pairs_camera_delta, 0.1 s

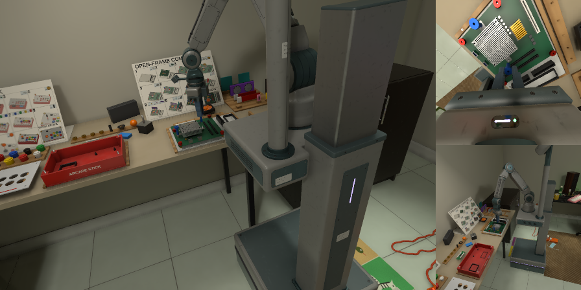R -72 -135 1059, 11 84 52, 24 -54 81, 16. Base. Camera 544, -11 -85 -52

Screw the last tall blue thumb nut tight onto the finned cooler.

position x=+1 y=+9 z=+6 rotation rx=-1.5 ry=-11.4 rz=-6.8 grip=-15 | base forward=+0 left=+0 turn_left=+0.0
